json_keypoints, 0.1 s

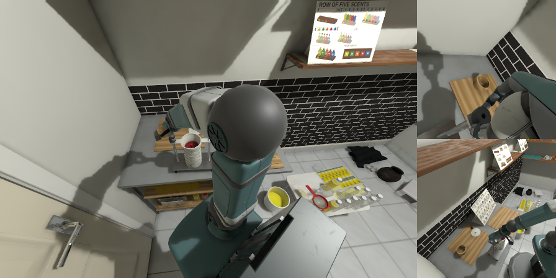R 485 -32 1067, 0 0 -100, 99 -11 0, 16, tips 15 25 124, 15 67 125, 6 45 69. Base. Head -39 49. Camera 1 123 1598, 51 -42 -75, -63 -77 0
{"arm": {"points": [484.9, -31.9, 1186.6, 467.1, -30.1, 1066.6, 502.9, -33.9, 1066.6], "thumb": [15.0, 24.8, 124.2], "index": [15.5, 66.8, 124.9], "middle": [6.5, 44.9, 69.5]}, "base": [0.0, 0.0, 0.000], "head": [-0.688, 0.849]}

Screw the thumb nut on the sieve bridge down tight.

{"arm": {"points": [484.7, -31.6, 1187.2, 464.0, -29.4, 1067.2, 505.6, -33.9, 1067.2], "thumb": [16.8, 21.0, 124.1], "index": [14.0, 71.2, 124.9], "middle": [6.5, 44.9, 68.7]}}
